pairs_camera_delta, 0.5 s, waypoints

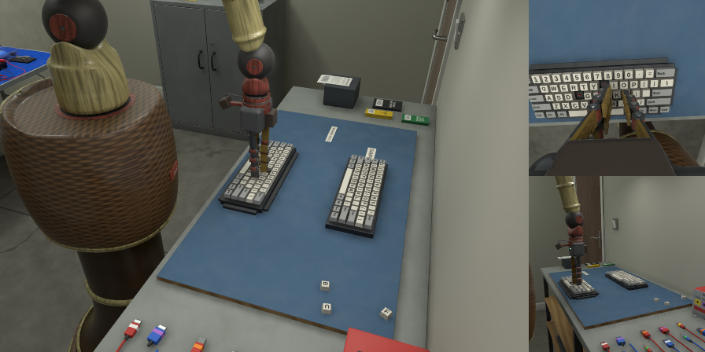R -18 -23 1077, 0 82 57, -34 53 -78, 20. Base. Camera 657, 0 -82 -57

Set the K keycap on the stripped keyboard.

position x=+0 y=-3 z=-2 rotation rx=+0.0 ry=+0.0 rz=-0.1 grip=-20 | base forward=+1 left=+1 turn_left=+0.0
